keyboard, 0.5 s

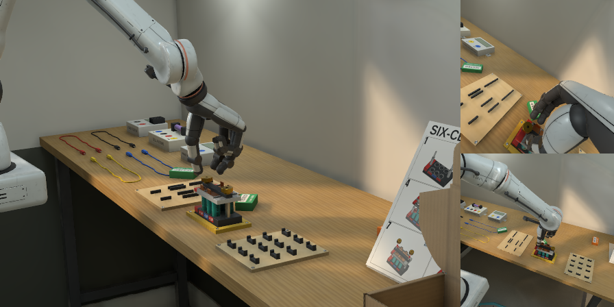R -66 444 1701, -15 98 12, 80 5 60, 32, tips 21 40 176, 34 93 178, 9 93 178, -14 57 94, -30 56 85. Camera 567, -1 24 97, 100 3 0

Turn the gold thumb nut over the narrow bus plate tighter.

> a4 f2 w6 k6 q6 l9
